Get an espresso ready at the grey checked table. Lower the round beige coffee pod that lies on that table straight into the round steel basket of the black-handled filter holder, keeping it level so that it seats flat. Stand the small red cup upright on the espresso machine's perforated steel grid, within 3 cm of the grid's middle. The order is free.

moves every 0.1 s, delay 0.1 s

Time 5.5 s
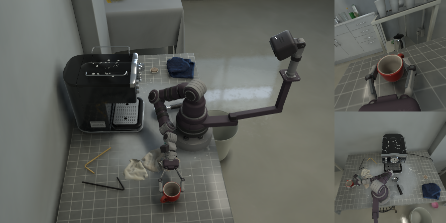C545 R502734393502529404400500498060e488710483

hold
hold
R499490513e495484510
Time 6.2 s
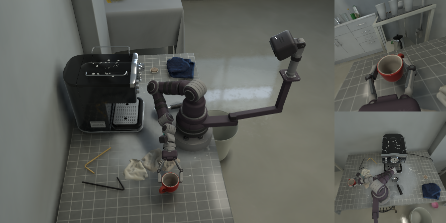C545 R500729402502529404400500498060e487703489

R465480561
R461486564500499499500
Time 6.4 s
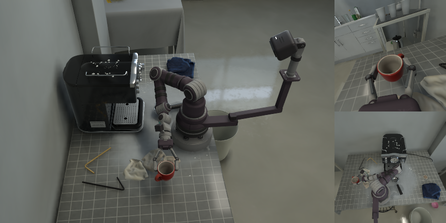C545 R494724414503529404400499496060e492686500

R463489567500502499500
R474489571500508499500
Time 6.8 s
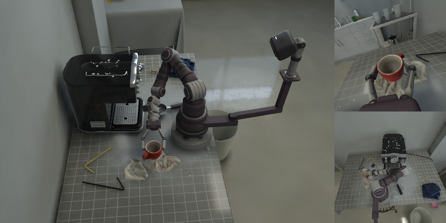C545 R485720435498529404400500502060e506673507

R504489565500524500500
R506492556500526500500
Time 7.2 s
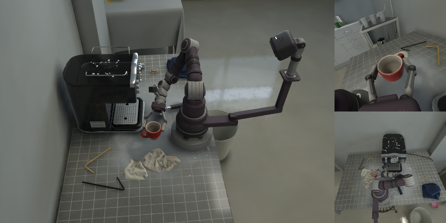C545 R486717454473530408404500528060e525665508

R497498538500527500500
R495499535500527500500
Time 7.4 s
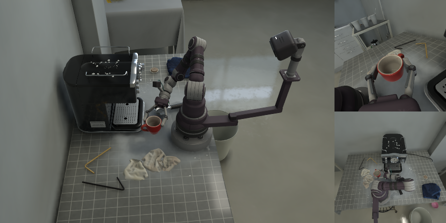C545 R486717460460530413409500542060e530664507

R494500532500527500500
R492501530500527500500
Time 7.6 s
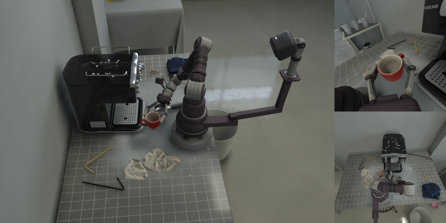C545 R485717465448530420416500554060e535664506

R492502529500527500500
R491502528500527500500
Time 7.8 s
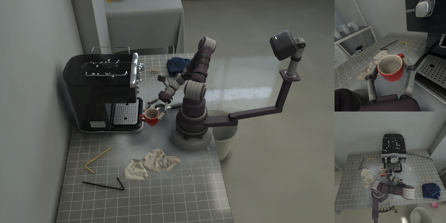C545 R483717469437530428425500566060e539664505

R491502528500528501500
R491503527500528500500
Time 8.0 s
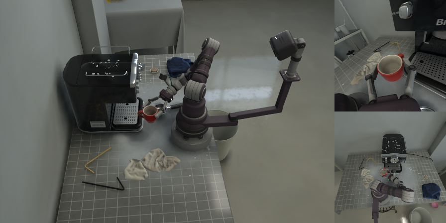C545 R482717474427530438435500576060e542664504

R491503527500527500500
R491503526500526500500
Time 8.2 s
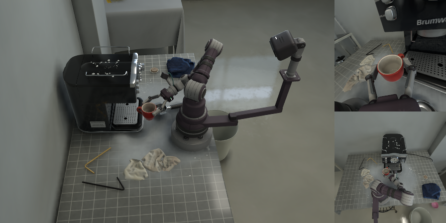C545 R480718478419529450447500585060e545665503

R492502525500525500500
R493502522500522500500
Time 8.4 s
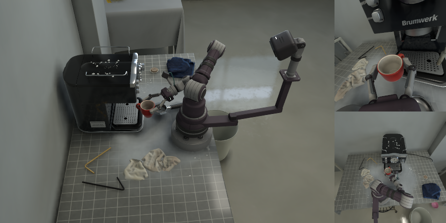C545 R479718482413529461459500591060e547666502

R494501519500519500500
R496501515500514500500
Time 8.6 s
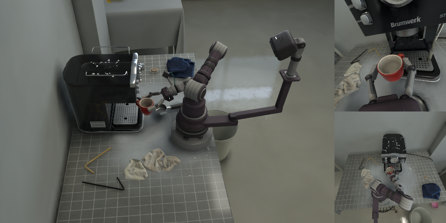C545 R478719485409529471470500595060e548668502

R497501511500511500500
hold
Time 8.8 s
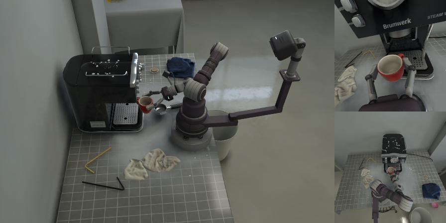C545 R477719487407529477476500597060e549668502

R499500503
hold
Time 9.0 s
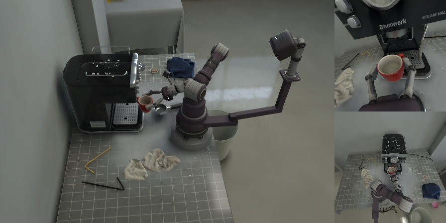C545 R477719488407529480479500598060e549669502

hold
hold
R488502501500502500500
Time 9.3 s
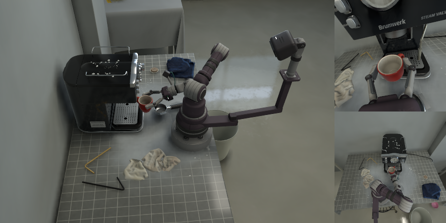C545 R477719488407529480479500598060e549669502

R475505502500504500500
R465507502500506500500
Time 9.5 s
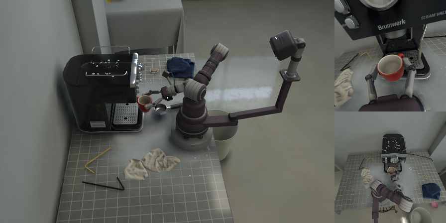C545 R474719488406530481481500598060e548670503

R462508502500506500500
R464507502500506500500
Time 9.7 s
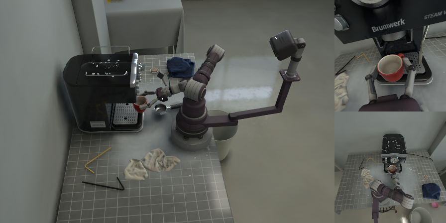C545 R468721489406529484484500599060e544674507

R467507502500506500500
R474507501500505500500
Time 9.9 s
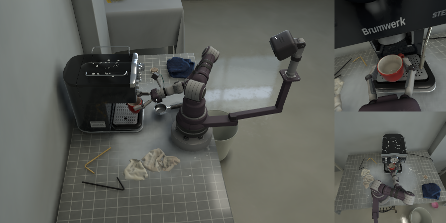C545 R463722489405530487487500599060e539678509

R480509501500504500500
R488509501
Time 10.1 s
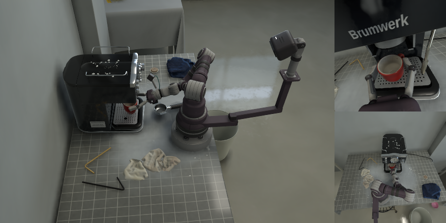C545 R459723489405529489489500599060e536681510

R493507501
hold
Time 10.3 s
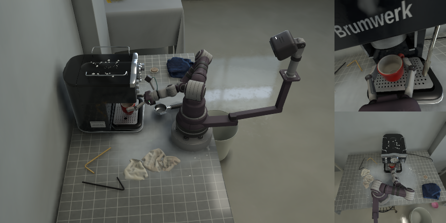C545 R458725489405529490490500599060e535682511

R499502500
R500501500
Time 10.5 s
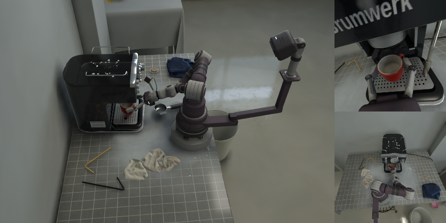C545 R458725489405530490490500599060e535683511

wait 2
R500500500500500500513
hold
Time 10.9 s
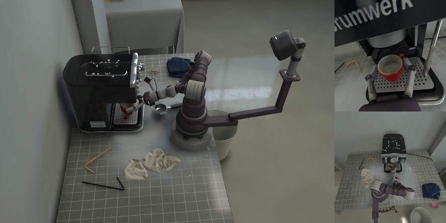C545 R458725489405529490490500599060e535683511

hold
hold
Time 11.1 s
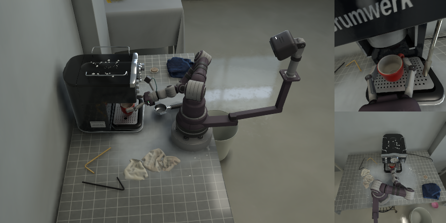C545 R458725489405529490490500599065e535683511

hold
hold
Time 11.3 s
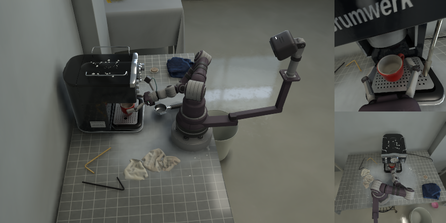C545 R458725489405529490490500599073e535683511

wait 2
R516498501
R533496504e533489488
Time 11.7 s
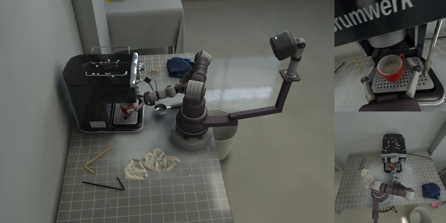C545 R458725489405529490490500599073e535683511

R551494510500502500500
R558494519500504499500
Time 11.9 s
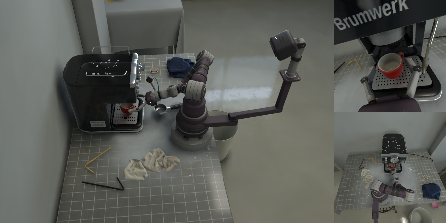C545 R463724490405529490490500600073e542680508

R553496535500510496500
R542500551500515493500
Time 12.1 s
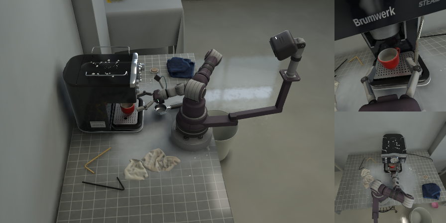C545 R472723493405530493492500600073e549675504

R527504563499520491500
R516506571499522490500
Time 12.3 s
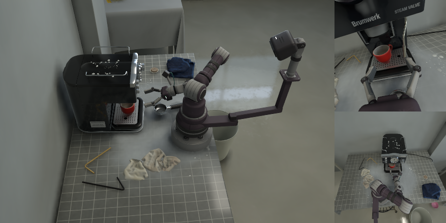C545 R479723501406534500500500600073e551670501

R509507575499524489500
R506507576498525489500
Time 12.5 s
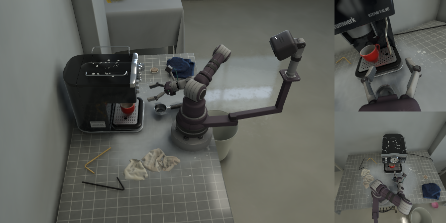C545 R481725512408539511512501599073e550669501

R505507576498525490500
R505506577497526490500
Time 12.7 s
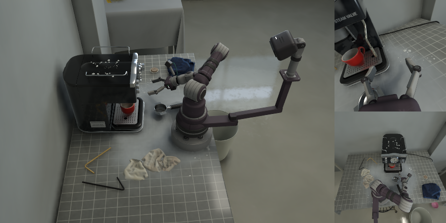C545 R482726523413545521524501597073e547667503

R505506577497526490500
R505506577496526490500
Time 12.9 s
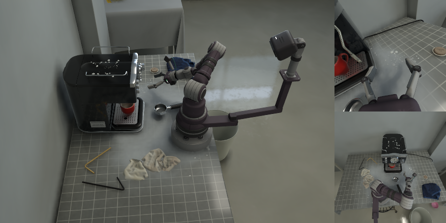C545 R482727535419550531537501593073e544667504

R504506574496525491500
R504506570495524492500
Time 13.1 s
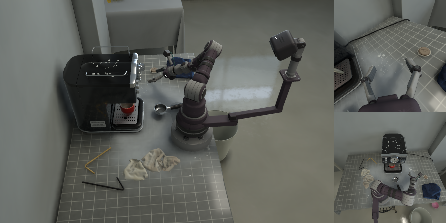C545 R483729547427555540548500588073e540668506

R504505562495521493500
R504504553496519494500
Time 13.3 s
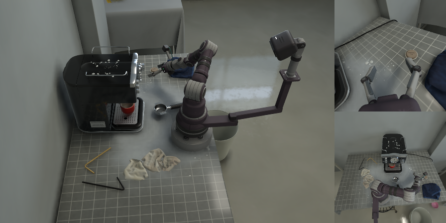C545 R483730557434559547558500581073e536670508

R503503541497515496500
R502502530498511497500
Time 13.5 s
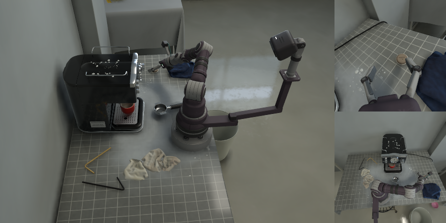C545 R484730566441562551566500575073e532672510

R501501519
R500501510499504499500
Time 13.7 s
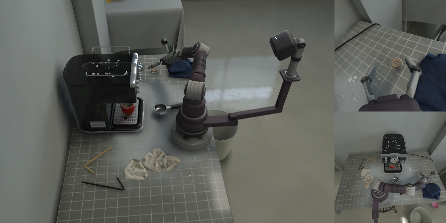C545 R484731570445564554570500572073e530674511

hold
hold
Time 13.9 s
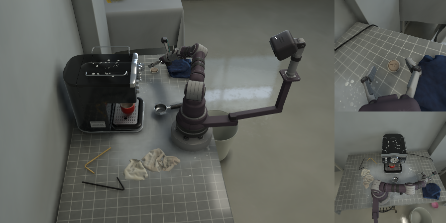C545 R484731572446564554571500570073e529675511

hold
hold
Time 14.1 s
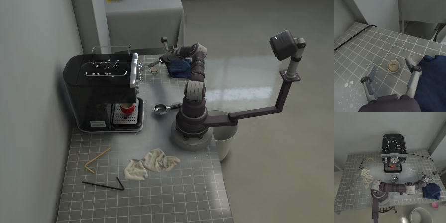C545 R484731572447564555572500570073e529675511

R498510502500500500489
R497519504
R496526506
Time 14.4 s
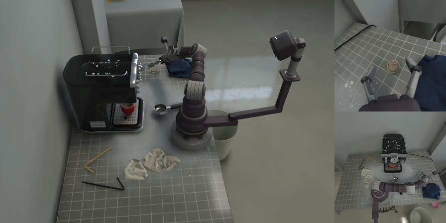C545 R484731572447564555572500570073e529675511

R496526506
R497522505
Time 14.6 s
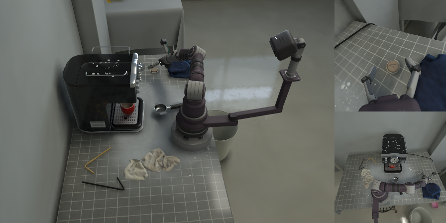C545 R484735573446564555572500570070e528679512

R497516503
R498510502
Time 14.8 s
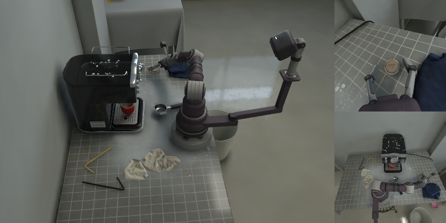C545 R483740574446564555572500570062e526684512

hold
hold
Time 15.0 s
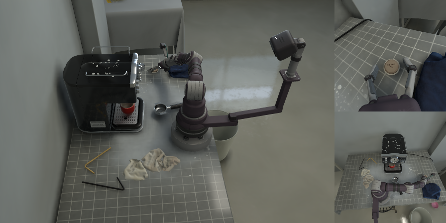C545 R483741574446564555572500570062e526685512

hold
hold
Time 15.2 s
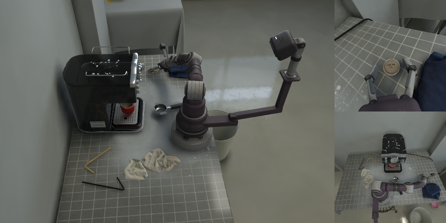C545 R482741574446564555572500570062e525685512

R500500500500500500467
hold
hold
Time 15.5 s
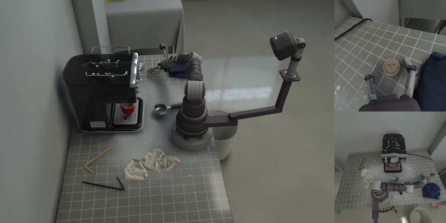C545 R482741574446564555572500570061e525685512

hold
hold
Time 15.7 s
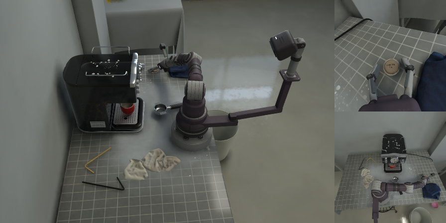C545 R482741574446564555572500570048e525685512

hold
hold
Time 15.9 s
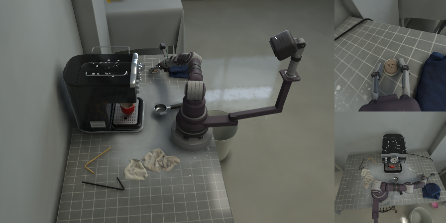C545 R482741574446564555572500570036e525685512

hold
R500499500500500500492
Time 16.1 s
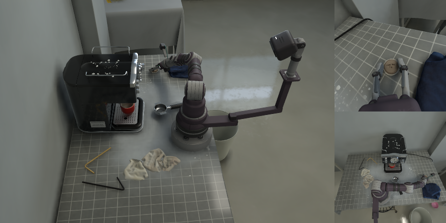C545 R482741574446564555572500570036e525685512

hold
hold
hold
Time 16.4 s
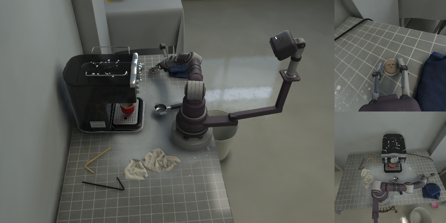C545 R482741574446564555572500570036e525685512

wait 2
R500484499
R501469496500498500500
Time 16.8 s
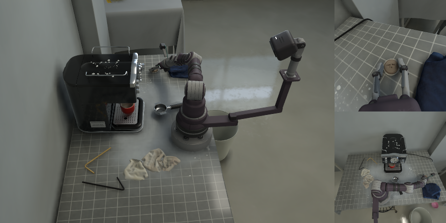C545 R482741574446564555572500570036e526685512

R502459482500493500500
R504460464500486500500
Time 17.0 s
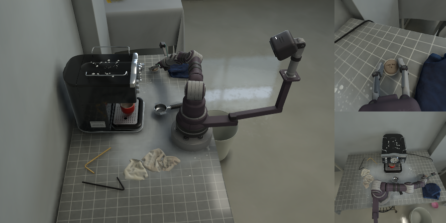C545 R483738574446564555571500570036e526682512

R506471448500480500500
R507484438500475500500
